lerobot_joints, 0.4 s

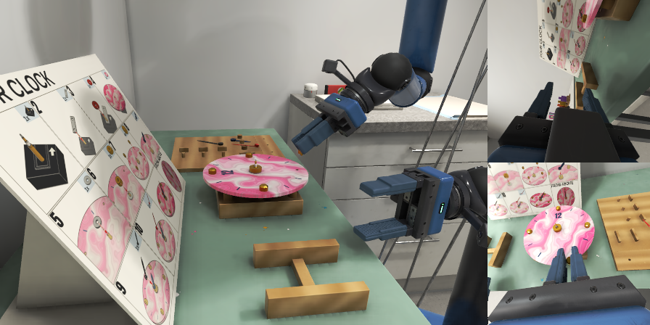R joints -54 -12 119 -36 -68 -135, 418 36 948, 78 13 -61, 17 -99 1, 13. L joints -12 -39 104 -128 -36 44, 368 263 920, 96 28 0, 0 0 -100, 60. Torso joints 728. Base. Camera 574 682 1157, -6 -93 -36, -100 6 1
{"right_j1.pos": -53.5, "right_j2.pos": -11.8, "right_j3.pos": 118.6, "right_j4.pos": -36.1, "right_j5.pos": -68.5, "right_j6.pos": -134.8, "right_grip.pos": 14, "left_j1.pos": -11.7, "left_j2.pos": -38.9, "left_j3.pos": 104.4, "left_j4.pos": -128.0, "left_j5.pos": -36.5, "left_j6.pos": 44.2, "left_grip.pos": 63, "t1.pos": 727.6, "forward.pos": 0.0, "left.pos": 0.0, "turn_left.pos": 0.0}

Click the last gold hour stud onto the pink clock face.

{"right_j1.pos": -56.2, "right_j2.pos": -9.4, "right_j3.pos": 115.0, "right_j4.pos": -36.8, "right_j5.pos": -67.9, "right_j6.pos": -133.4, "right_grip.pos": 1, "left_j1.pos": -11.7, "left_j2.pos": -38.9, "left_j3.pos": 104.4, "left_j4.pos": -128.1, "left_j5.pos": -36.5, "left_j6.pos": 44.3, "left_grip.pos": 63, "t1.pos": 727.6, "forward.pos": 0.2, "left.pos": 0.1, "turn_left.pos": 0.0}
